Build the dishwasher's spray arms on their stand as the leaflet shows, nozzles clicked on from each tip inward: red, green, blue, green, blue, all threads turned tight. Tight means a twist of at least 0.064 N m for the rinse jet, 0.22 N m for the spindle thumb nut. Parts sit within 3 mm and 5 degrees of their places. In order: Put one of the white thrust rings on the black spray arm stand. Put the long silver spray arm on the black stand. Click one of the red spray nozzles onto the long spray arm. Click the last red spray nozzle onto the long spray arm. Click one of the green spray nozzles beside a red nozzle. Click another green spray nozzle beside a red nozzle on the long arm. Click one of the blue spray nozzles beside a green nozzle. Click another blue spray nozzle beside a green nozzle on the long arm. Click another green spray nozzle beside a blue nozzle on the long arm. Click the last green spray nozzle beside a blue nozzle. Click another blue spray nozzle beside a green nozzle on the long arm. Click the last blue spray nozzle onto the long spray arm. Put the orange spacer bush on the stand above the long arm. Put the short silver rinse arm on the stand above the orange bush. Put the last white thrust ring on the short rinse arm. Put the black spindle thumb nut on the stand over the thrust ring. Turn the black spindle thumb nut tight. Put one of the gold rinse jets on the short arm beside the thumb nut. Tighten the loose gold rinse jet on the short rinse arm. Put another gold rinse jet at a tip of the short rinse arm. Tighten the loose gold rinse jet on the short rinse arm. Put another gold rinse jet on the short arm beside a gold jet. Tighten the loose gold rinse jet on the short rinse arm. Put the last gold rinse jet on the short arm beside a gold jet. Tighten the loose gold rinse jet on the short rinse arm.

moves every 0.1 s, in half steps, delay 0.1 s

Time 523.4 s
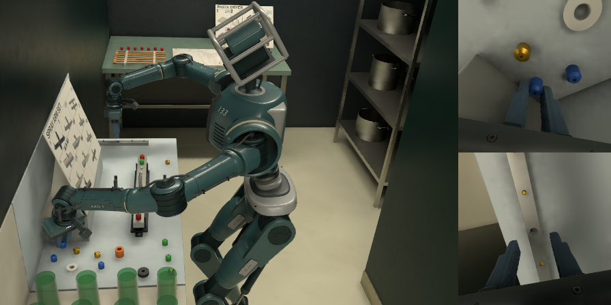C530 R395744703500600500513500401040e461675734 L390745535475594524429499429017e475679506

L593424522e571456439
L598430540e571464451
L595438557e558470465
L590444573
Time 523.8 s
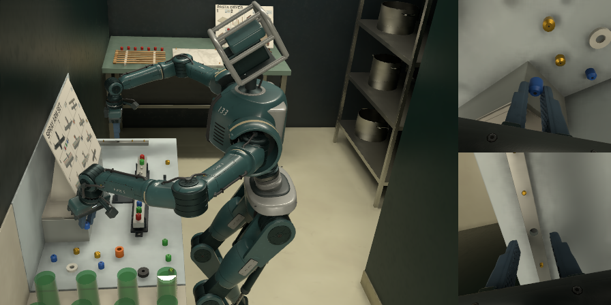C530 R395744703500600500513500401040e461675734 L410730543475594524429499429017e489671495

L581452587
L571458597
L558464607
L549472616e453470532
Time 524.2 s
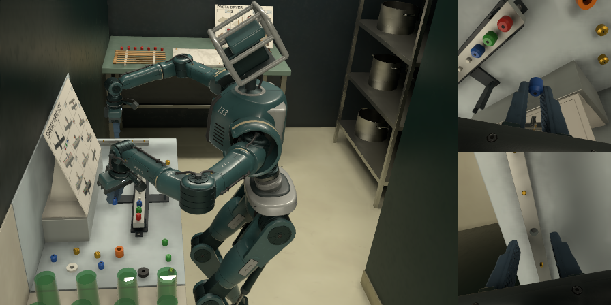C530 R395744703500600500513500401040e461675734 L425720564475594524429499429017e489667495

L537480621
L529486624
L520492624
L514498625
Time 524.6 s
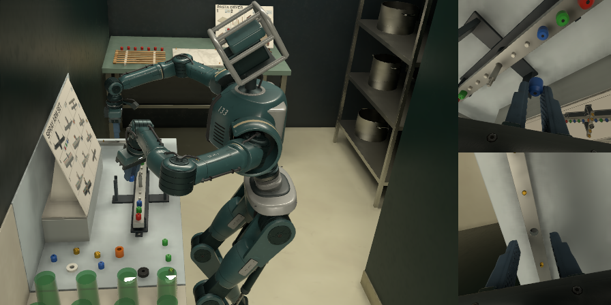C530 R395744703500600500513500401040e461675734 L432717591476594524429500429017e473661508

L507504628e423482601
L500512626
L494522623
L491536620
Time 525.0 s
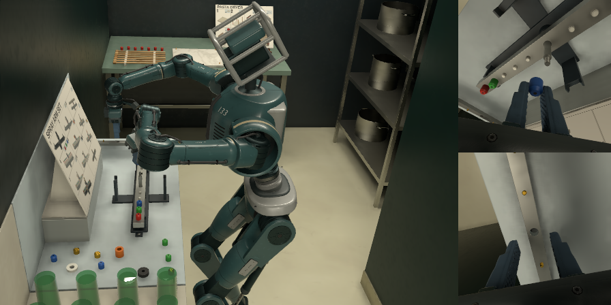C530 R395744703500600500513500401040e461675734 L432720618476594524429500429017e458660532

L488548602
L488558569e476530571
L493548537
L495524513
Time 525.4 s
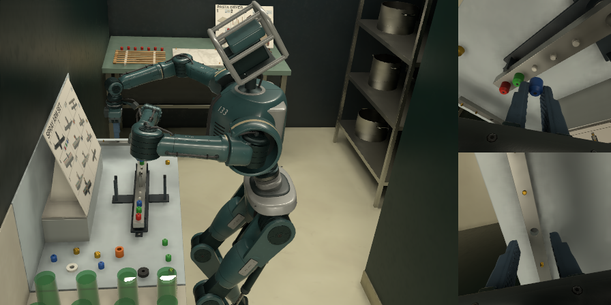C530 R395744703500600500513500401040e461674734 L430731635476594524429500429017e452665548

hold
hold
L500500498
hold
Re502508502 L500502498
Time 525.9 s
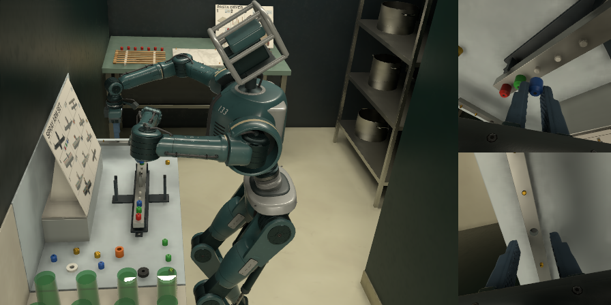C530 R395744703500600500513500401040e461674734 L430731635476594525429500430017e452666548

L498510500
L498518502
L500522502
L500524500
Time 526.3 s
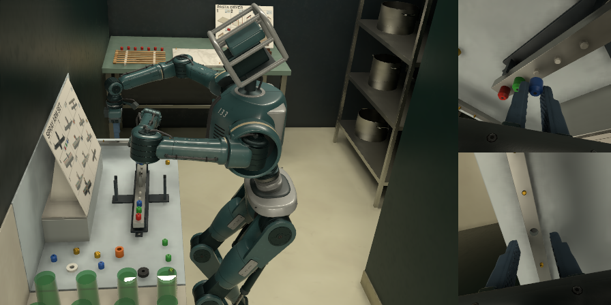C530 R395744703500600500513500401040e462675734 L430734635476594525429500430017e452669549

L500520500
L500516500
L500516500
L500518500
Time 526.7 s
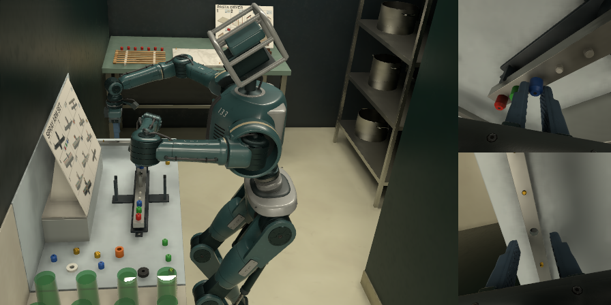C530 R395744703500600500513500401040e461675734 L430738635476594525429500430017e451671549

L500518500
L500524500
L500524500
hold
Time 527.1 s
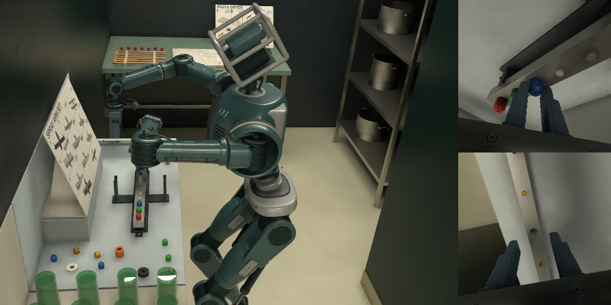C530 R395743703500600500513500401040e461675734 L430739635475593525429500429017e451672549

hold
L500510498
L500498498
L500496500
L500494500
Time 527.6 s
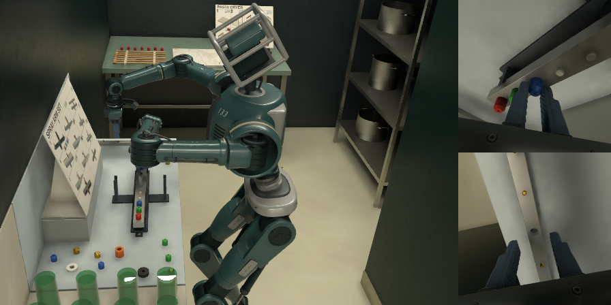C530 R395744703500600500513500401040e461676734 L430739635476594525429500430017e451672549

hold
hold
L500498500
hold
L500498500498500500514
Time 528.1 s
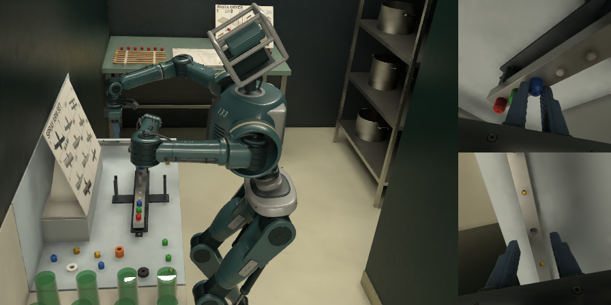C530 R395744703500600500513500401040e461675734 L430738635476594525429500429017e451671549

hold
hold
L500502498500500500500
L500498498
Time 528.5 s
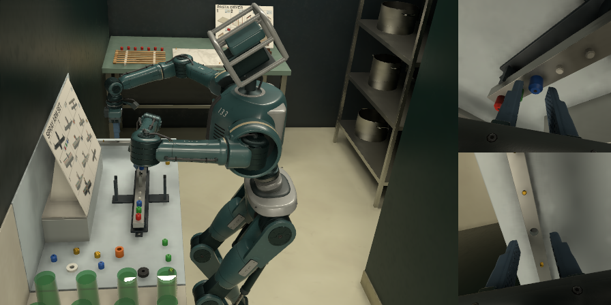C530 R395744703500600500513500401040e461675734 L430738635476594524429500429031e451671549

L503474496e502476498
L506448491e505466485
L524440462498500498500e512464458
L543448429496502497500e523466427
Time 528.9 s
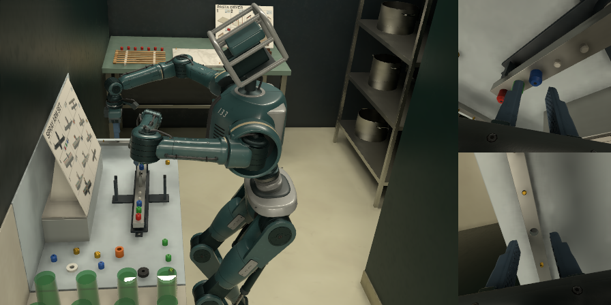C530 R395744703500600500513500401040e461675734 L431730633476594524429500429031e453665545

L553464405495502495500e533468413
L558480393493504493500
L559492387491504492500
L557500385490504490500
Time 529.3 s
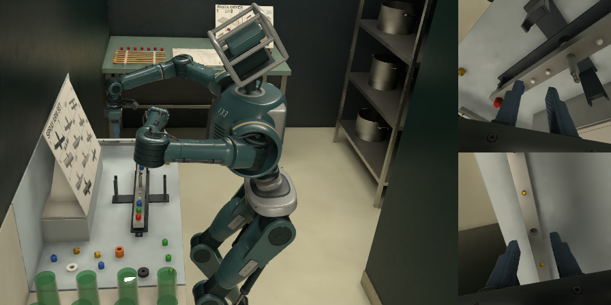C530 R395744703500600500513500401040e461675734 L443723613480596521428500431031e462661524

L554508382488506489500
L550512381488506489500e575506409
L546518381488506487500e584510413
L544522380488506489500e593518419
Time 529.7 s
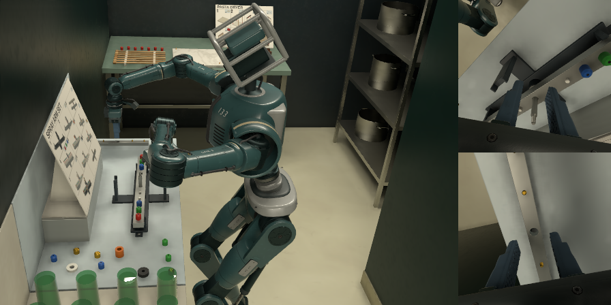C530 R395744703500600500513500401040e461675734 L454725587487598514425500434031e478662504

L542526380488506489500e603524424
L538528379488506489500e608522436
L534532380490504490500
L529536381489504492500
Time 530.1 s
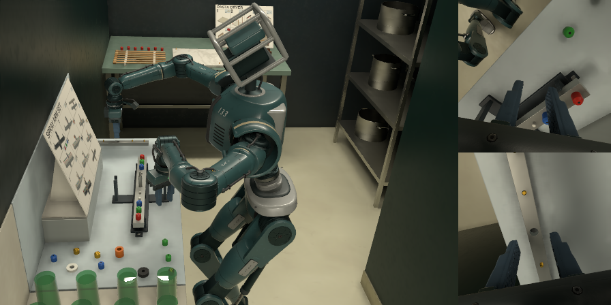C530 R395744703500600500513500401040e461675734 L462731561495600507422500437031e502668490

L526540381489504492500
L521544384491504494500
L515546403
L510542429496502497500
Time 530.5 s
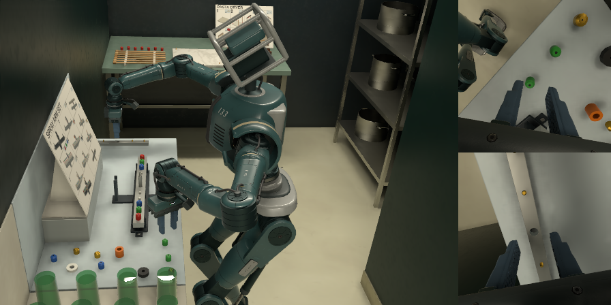C530 R395744703500600500513500401040e461675734 L467739536499600501421500439031e524674485

L504524460
L501508486
hold
hold
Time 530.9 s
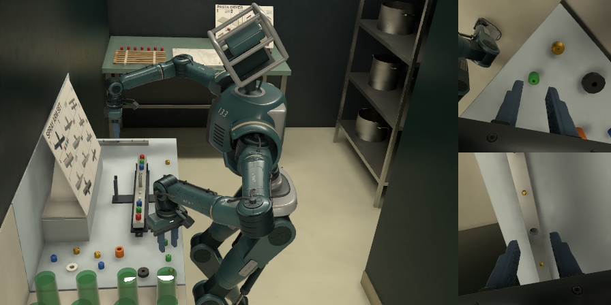C530 R395744703500600500513500401040e461675734 L468743529500600500420500440031e527675485

L500524502
L502548502
L502552502
L500542502
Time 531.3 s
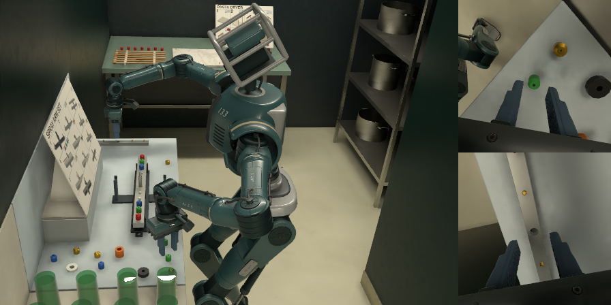C530 R395744703500600500513500401040e461675734 L468750530500600500420500439031e525676485

L500524502
L500508500
hold
hold
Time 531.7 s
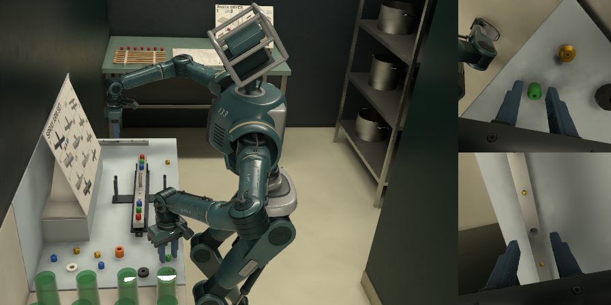C530 R395744703500600500513500401040e461675734 L468755530500600500420500439031e524677485

L500500500500500500469
hold
hold
hold
hold
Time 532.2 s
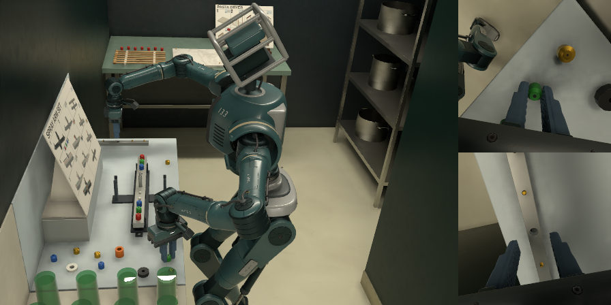C530 R395744703500600500513500401040e461675734 L468755530500600500420500439017e524677485

hold
L500496502
L499476516
L497454536
Re500500502 L486444569e440478506
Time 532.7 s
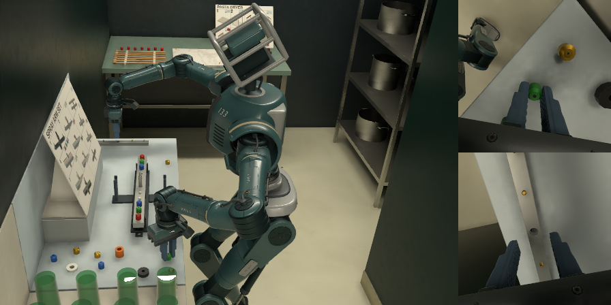C530 R395744703500600500513500401040e461675734 L468751532500600500420500439016e522676485

L475444597e395468518
L462448611
L453454613
L442458609
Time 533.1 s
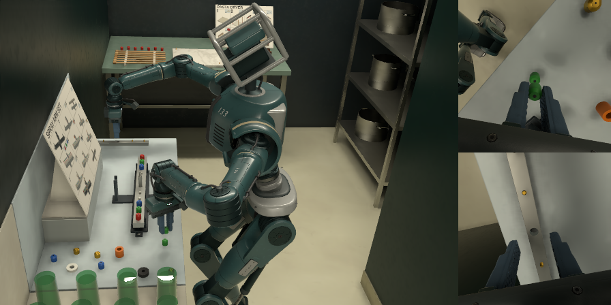C530 R395744703500600500513500401040e461676734 L462739553500600499420500440016e495669492

L434462605e381468576
L425466603e394468583
L420470596
L430484576
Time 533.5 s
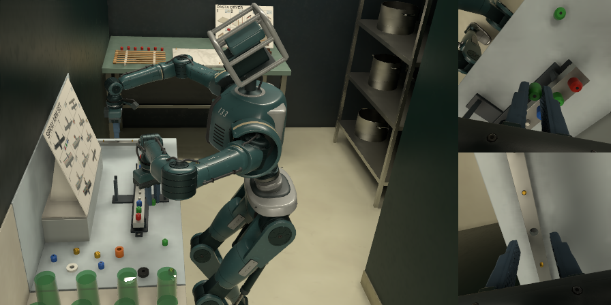C530 R395744703500600500513500401040e462676734 L447731576501600500420500439016e472663510

L449496551
L471502525
L491502506
hold
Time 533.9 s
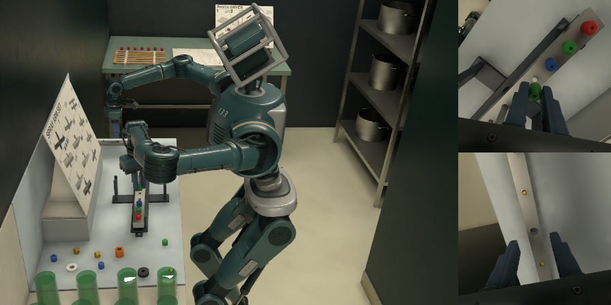C530 R395744703500600500513500401040e462676734 L438730586500600500420500439016e466663517

hold
L498516500
L498532500
L500536500
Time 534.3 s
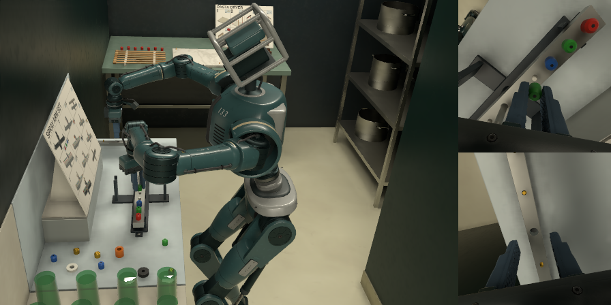C530 R395744703500600500513500401040e462676734 L437732586500600500420500440016e465665517

L500532500
L500524500
L500520500
L500518500
